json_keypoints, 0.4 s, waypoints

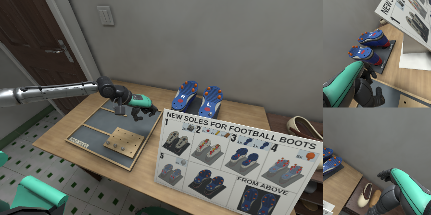R 481 -335 551, 0 0 -100, 100 0 0, 96, tips 15 -12 123, 21 106 124, 4 106 125, -13 107 122, -28 104 102. L 440 234 130, 0 0 -100, -69 72 0, 14, tips 17 -26 106, 17 -67 108, 7 -44 74, -10 -40 66, -21 -39 59. Base. Head 20 39. Camera 127 29 555, 66 27 -71, 34 -94 -4
{"right": {"points": [481.2, -334.9, 671.0, 422.6, -334.8, 551.3, 538.6, -334.5, 550.7], "thumb": [14.9, -12.0, 123.1], "index": [21.1, 105.6, 124.2], "middle": [4.0, 106.3, 125.3], "ring": [-12.5, 106.7, 121.6], "little": [-28.1, 104.4, 102.2]}, "left": {"points": [439.1, 234.0, 249.5, 427.7, 246.2, 129.4, 451.5, 221.5, 129.6], "thumb": [17.4, -26.3, 106.3], "index": [17.2, -67.3, 107.6], "middle": [6.7, -43.8, 73.8], "ring": [-9.9, -40.2, 65.9], "little": [-21.3, -39.3, 59.4]}, "base": [0.0, 0.0, 0.000], "head": [0.349, 0.681]}

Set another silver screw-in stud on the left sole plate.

{"right": {"points": [480.9, -335.0, 671.0, 422.5, -335.0, 551.2, 538.5, -334.7, 550.8]}, "left": {"points": [316.5, 304.1, 172.3, 301.5, 313.1, 52.4, 330.6, 294.1, 52.3], "thumb": [17.6, -25.9, 106.4], "index": [17.0, -67.7, 107.5], "middle": [6.7, -43.8, 74.0], "ring": [-9.9, -40.4, 65.2], "little": [-21.0, -39.2, 59.3]}, "base": [0.1, -0.1, 0.000]}
